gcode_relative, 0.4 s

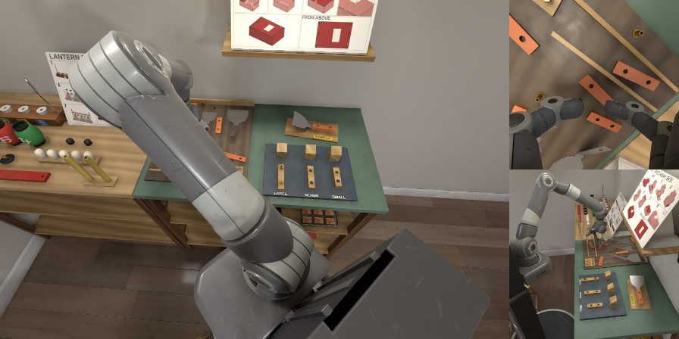R 619 -74 83, 1 8 -100, 16 98 8, 24, tips 0 -25 158, 30 122 160, 0 23 160, -30 124 157. Base. Head -40 56. Camera -5 111 771, 43 -36 -83, -64 -77 0

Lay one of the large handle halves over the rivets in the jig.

G91 G1 X19.2 Y13.6 Z-6.4 A0.2 B0.0 C16.6 S24.0
